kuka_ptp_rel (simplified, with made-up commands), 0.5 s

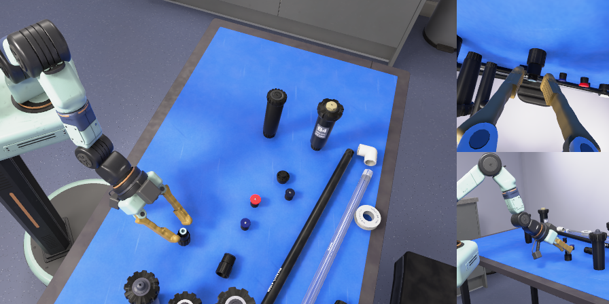R joints 73 43 122 -24 -38 8, 233 -386 51, 45 -65 -62, 82 57 1, 28. Torso joints 623. Camera 149 -726 828, 27 50 -82, 91 -42 5

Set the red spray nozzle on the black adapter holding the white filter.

PTP_REL {A1 -2.58, A2 -6.98, A3 0.38, A4 3.50, A5 7.54, A6 -2.61}
GRIP(36.9)
